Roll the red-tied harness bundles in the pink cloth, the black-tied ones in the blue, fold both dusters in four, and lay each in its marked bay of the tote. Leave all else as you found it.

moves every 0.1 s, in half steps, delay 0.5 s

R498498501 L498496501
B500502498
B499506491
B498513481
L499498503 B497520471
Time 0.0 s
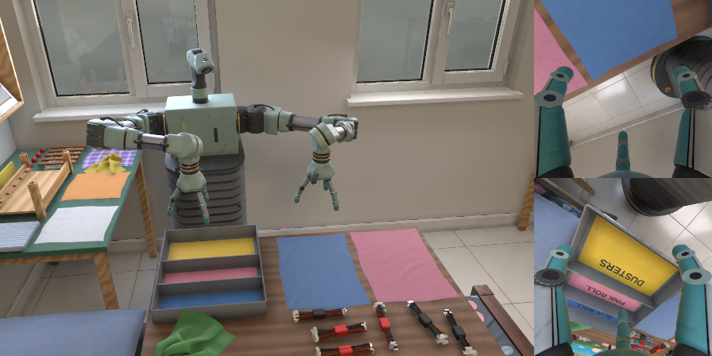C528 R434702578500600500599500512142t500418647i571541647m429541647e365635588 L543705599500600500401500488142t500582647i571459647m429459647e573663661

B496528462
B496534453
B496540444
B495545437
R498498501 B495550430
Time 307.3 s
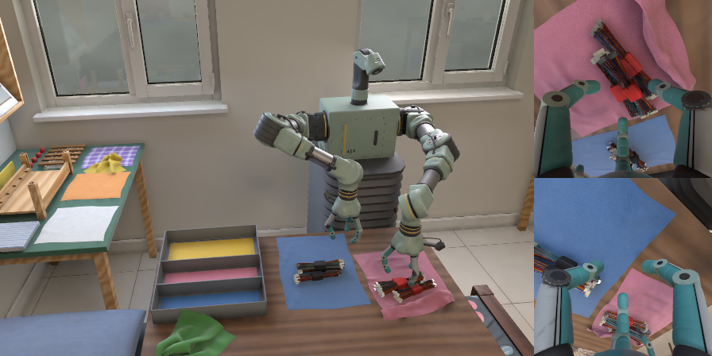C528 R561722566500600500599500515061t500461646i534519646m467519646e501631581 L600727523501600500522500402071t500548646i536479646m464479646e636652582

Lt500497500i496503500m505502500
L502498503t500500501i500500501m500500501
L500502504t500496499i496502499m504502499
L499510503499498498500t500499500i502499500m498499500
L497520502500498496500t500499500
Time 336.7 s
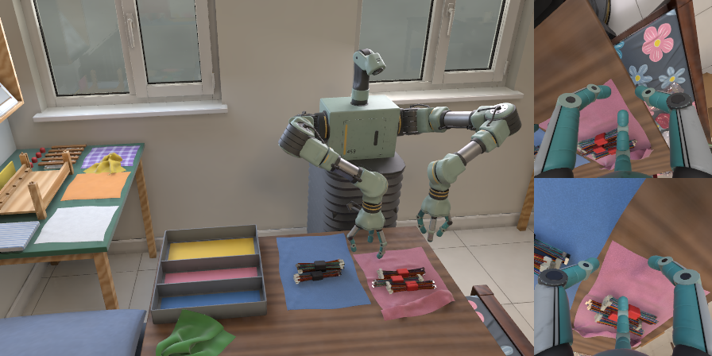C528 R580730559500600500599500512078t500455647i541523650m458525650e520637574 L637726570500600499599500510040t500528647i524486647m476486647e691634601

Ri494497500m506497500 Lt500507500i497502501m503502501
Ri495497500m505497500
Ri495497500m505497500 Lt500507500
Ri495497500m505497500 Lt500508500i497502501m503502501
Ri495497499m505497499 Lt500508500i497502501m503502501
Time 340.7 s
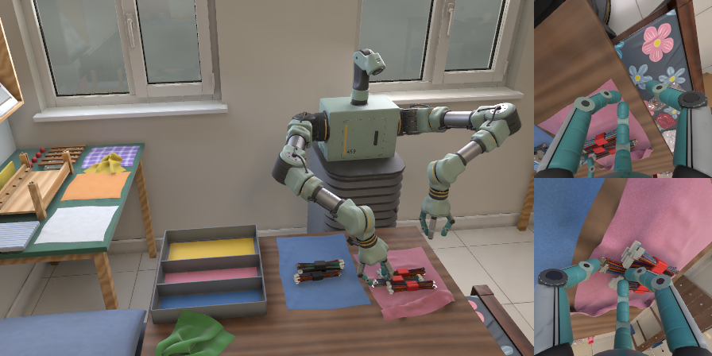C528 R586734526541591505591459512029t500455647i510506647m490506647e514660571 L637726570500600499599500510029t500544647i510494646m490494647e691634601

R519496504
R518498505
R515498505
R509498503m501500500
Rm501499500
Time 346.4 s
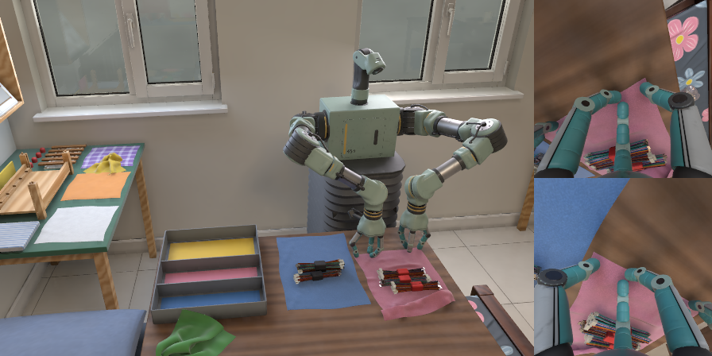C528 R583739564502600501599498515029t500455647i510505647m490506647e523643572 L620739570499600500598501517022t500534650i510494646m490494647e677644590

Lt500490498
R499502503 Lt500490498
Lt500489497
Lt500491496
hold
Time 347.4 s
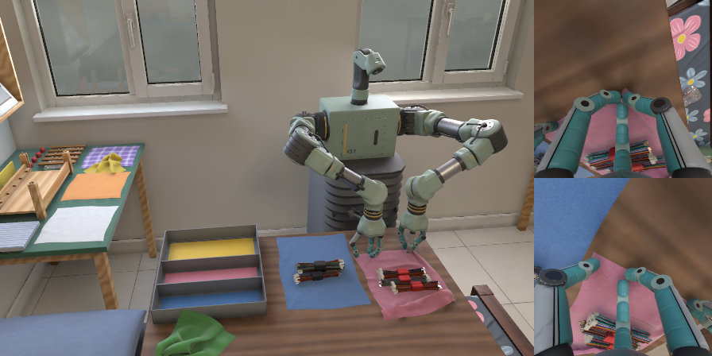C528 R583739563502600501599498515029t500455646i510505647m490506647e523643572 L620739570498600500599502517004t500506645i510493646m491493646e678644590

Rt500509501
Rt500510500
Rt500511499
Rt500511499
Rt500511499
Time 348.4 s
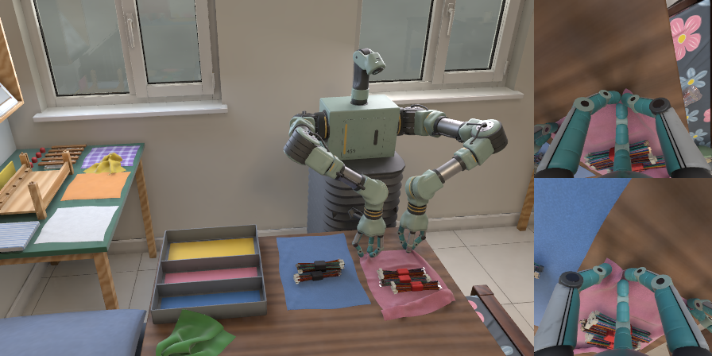C528 R583739563501600500599499515015t500476648i510506647m490506647e524642572 L620739570498600500599502517004t500506645i510493646m491492646e678644590

Rt500509496
Rt500507497
hold
hold
hold
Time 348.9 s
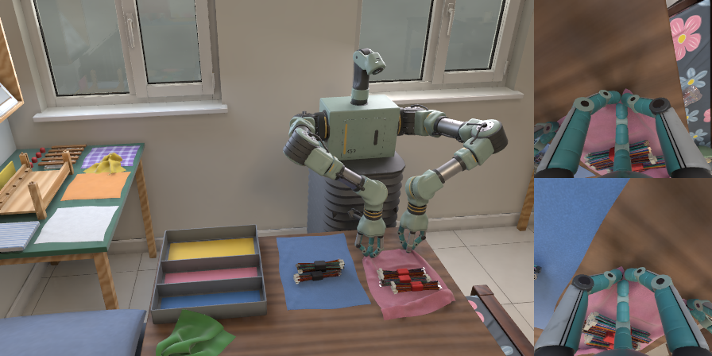C528 R583739563502600500599498515004t500493645i510506647m490506646e523643572 L620739570498600500599502517004t500506645i510493647m491492646e678644590

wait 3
R499496503 L499496503
R501490502 L500490500
R500482500 L499480498
R500472500 L501472497
R500466500 L501466497
R500464500 L501466497
R501470497 L501470497
R501476497 L501474497
hold
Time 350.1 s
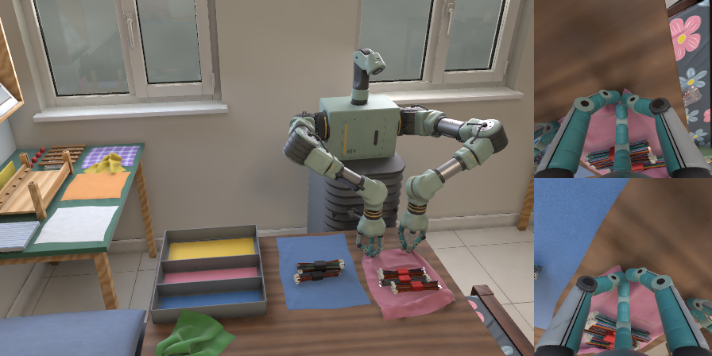C528 R583738563502600501599498515003t500496644i510507647m490507647e523642572 L620738569498600500598502517004t500505645i510493647m490492647e678643591

hold
R499494503
hold
hold
hold
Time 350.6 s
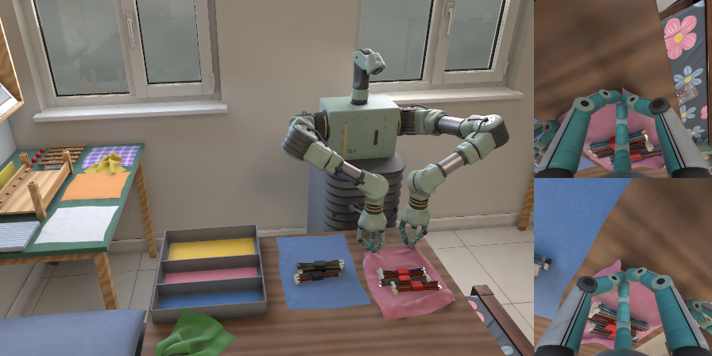C528 R584733563502600501599498515003t500497644i510507647m489507647e522638573 L620732568498600500599502517004t500505644i510493647m490492647e678640592

hold
R498492497 L500490496
R497484492498502501500 L502482489499502498500
R498472482 L507472477499504498500
R498464475499504503500 L508464469501506497500
R498460468499504503500 L510460460501506497500
R501458464499504503500 L508458457501506497500
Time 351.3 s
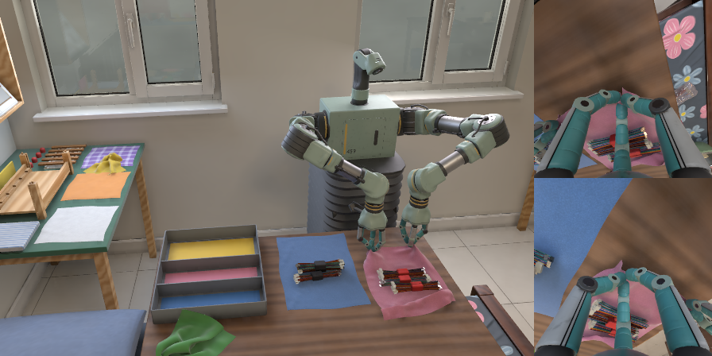C528 R584732563502600501599498515003t500497644i510507647m489507647e522638573 L620732568498600500598502517004t500505644i510493647m490492647e678640592

R502458458 L507460455
R504460455 L508460452
R505462449 L506462451
R507466448 L507466448
R508472445 L506474446
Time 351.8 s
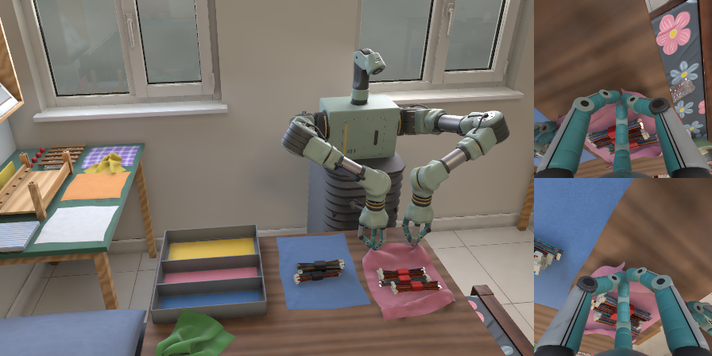C528 R583727558501600500599499513003t500497644i510506647m489507647e522635574 L621727563499600500599501514004t500505644i510493647m490492647e678636592

R508480445498500501500 L507482444
R507490444 L505488442497502499500
R505494442 L507494441
R505498442497500499500 L507496441
R507498441 L507498441497500499500
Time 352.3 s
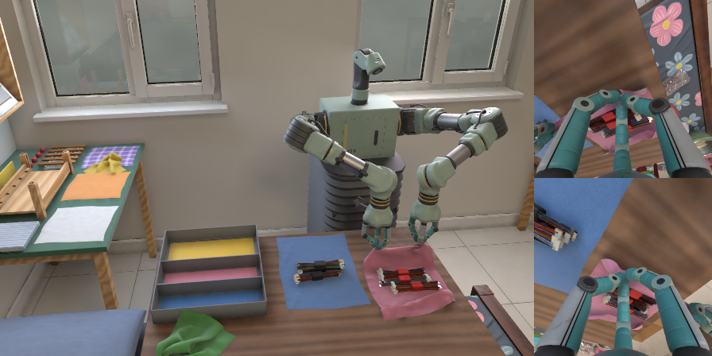C528 R584719548501600500599499513002t500498643i511506647m489507647e525633574 L623719552500600500599500513004t500505644i510493647m490492647e675634592

R505502442494500499500 L508500442494500499500
R507504444 L507506444
R506514446493500500500 L506514446493500500500
R507524448493500500500 L507524448493500500500
R506532451493500500500 L506532451493500500500
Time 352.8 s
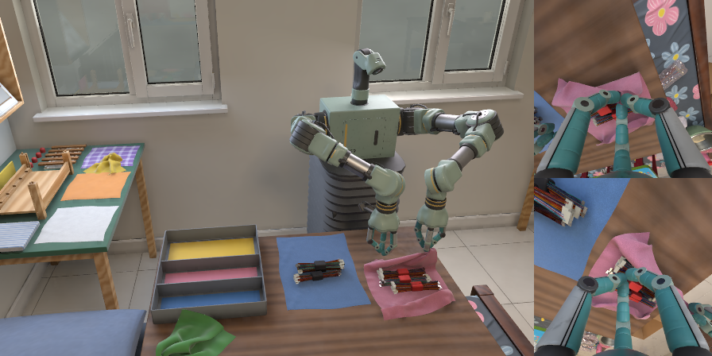C528 R586718537500600499599500513002t500498643i511506647m489507647e530635573 L624718541500600499599500512004t500505644i510493647m490492647e670636589

R504538455493500500500 L507538455492500498500
R505540459 L505540459
R503542465494500499500 L504542466494500499500
R502538473 L503538475
R501534483 L503532482496500500500
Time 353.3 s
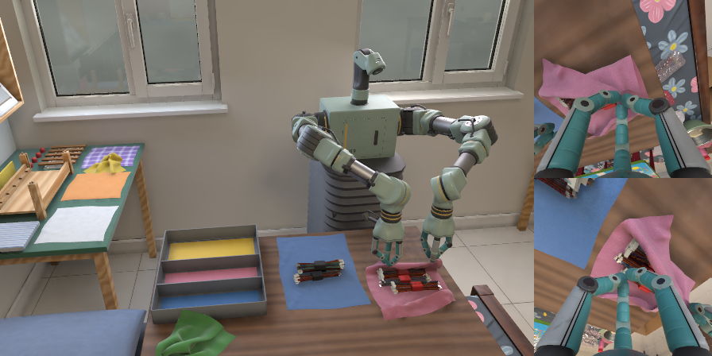C528 R587722525501600496599500513002t500498643i511506647m489507647e536641571 L626722529500600496599500512004t500505644i510493647m490492647e665642586

R499520491497500499500 L501520490
L500508496497500499500
hold
R499498503 L499498503
hold
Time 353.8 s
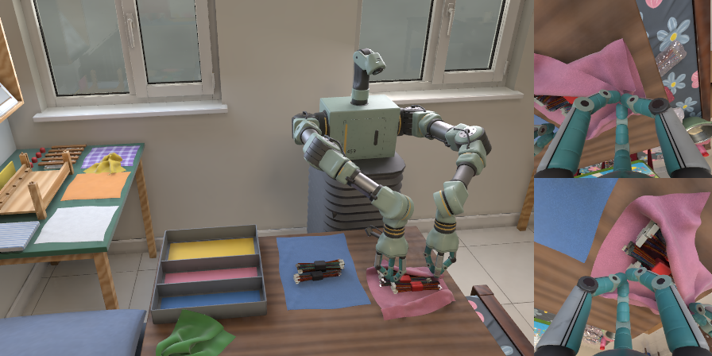C528 R588730518501600493599500513002t500498643i511506647m489507647e540649570 L627730522501600493599500512004t500504644i510493647m489492647e661649584

hold
R499498503
hold
hold
L500496504
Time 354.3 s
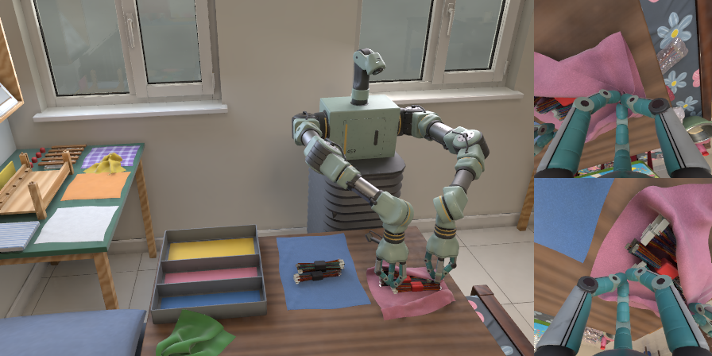C528 R588731517501600492599500513002t500498643i511506647m489507647e541650570 L627731521501600492599500512004t500504644i510493647m489492647e661650584

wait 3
Rt500490503
Rt500494500 L499498503
Rt500494499
Rt500494500
Rt500491502
Rt500490502
Rt500490502
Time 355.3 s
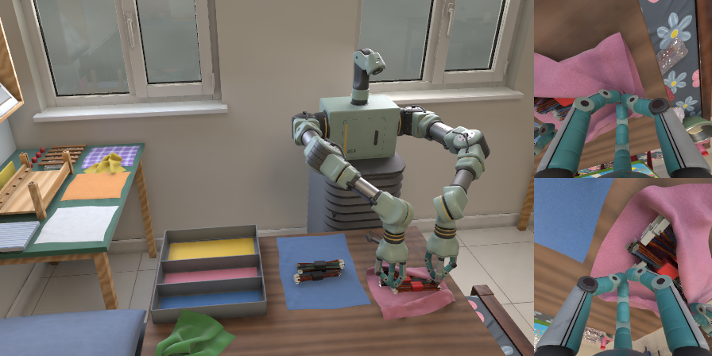C528 R588731517501600492599500513005t500492645i511506647m490506647e541650570 L627731521501600492599500512004t500504644i510493647m489492647e661650584

Rt500490502
Rt500489502
Rt500490501
Rt500490500
Rt500490500
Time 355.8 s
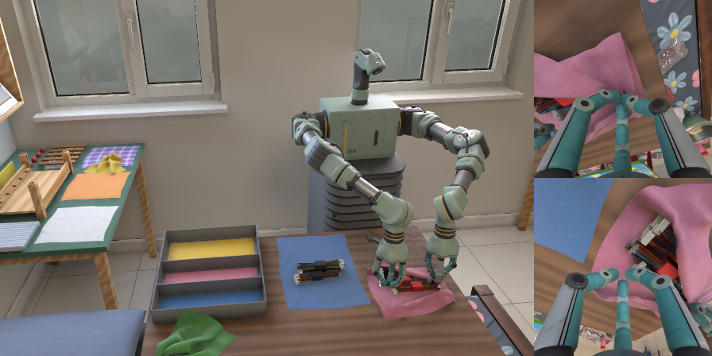C528 R588731517501600492599500513013t500480646i511506647m490506647e541650570 L627731521501600492599500512004t500504644i510493647m489492647e661650584

Rt500489500
Rt500489500
Rt500490500
Re498526497
Re492538495
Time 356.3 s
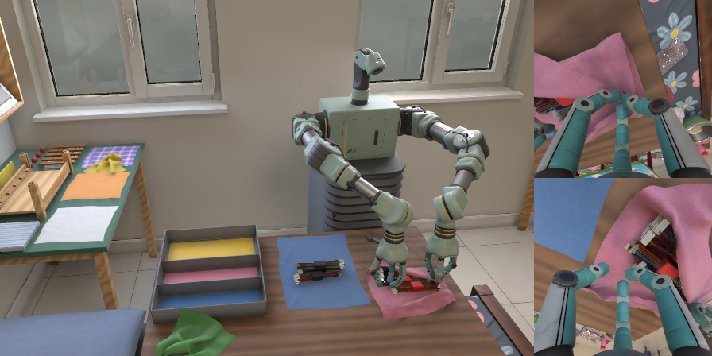C528 R588731517501600492599500513023t500465647i511506647m490506647e541650570 L627731521501600492599500512004t500504644i510493647m489492647e661650584

Re485552495
Re490554495
R499498503e489556498
Re493558497 Le494506499
Re496558500
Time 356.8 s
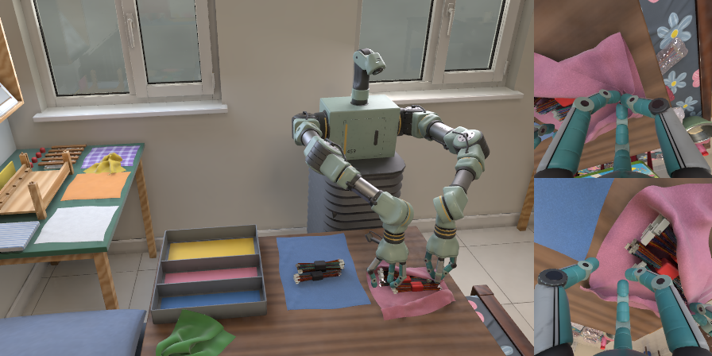C528 R588731517501600492599500513032t500452647i511506647m490506647e540652570 L627731521501600492599500512004t500504644i510493647m489492647e661650584

Re501558502
R498498504e501552502
R498490511503508501500e504536502
R494484520506516501500
R495476537510528501500
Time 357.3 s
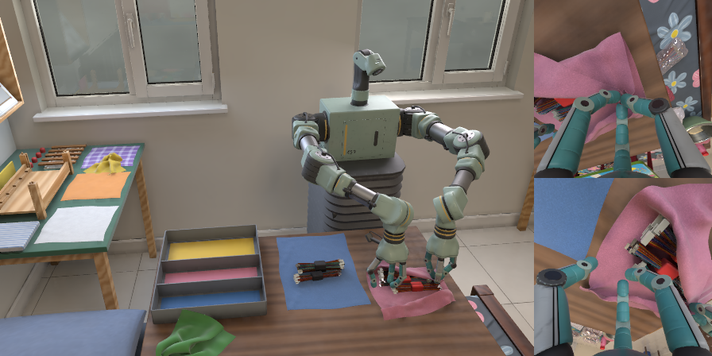C528 R588731517501600492599500513032t500452647i511506647m490506647e536662569 L627731521501600492599500512004t500504644i510493647m489492647e661650584

R494470549513536501500
R497476562512544500500
R504484569509550499500
R515496576504552500500
R527502580502554499500
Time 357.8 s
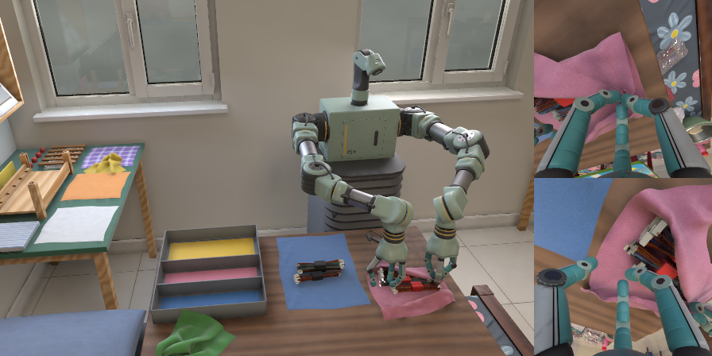C528 R588730518501600494600500508032t500452647i511506647m490506647e535668569 L627731521501600492599500512004t500504644i510493647m489492647e661650584

R535504577500554500500
R540506574500554500500
R545512566499554498500
R548516560501552497500
R545520547500544496500
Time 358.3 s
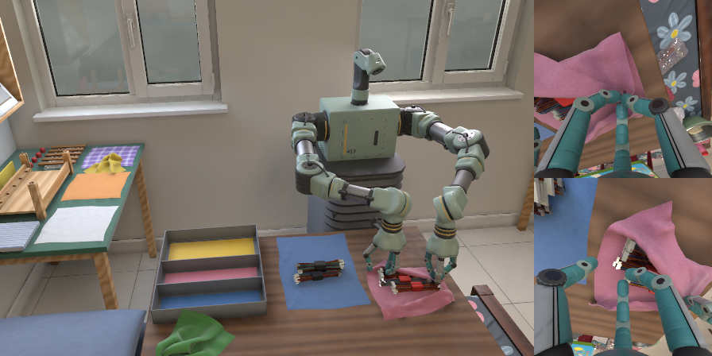C528 R588727530500600500598500478032t500452647i511506647m490506647e529668570 L627731521501600492599500512004t500504644i510493647m489492647e661650584

R538518537501536497500
R527512523499524498500
hold
hold
hold
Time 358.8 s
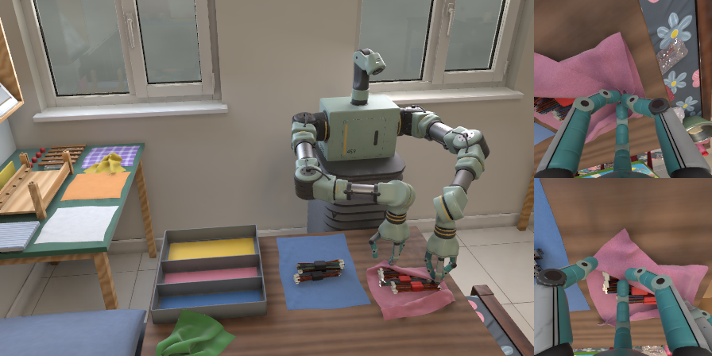C528 R597730543501600499584499445032t500452647i511506647m490506647e531674570 L627731521501600492599500512004t500504644i510493647m489492647e661650584

hold
R500504500
R503510498
R507518496 L499496506
R508522495 L497498507
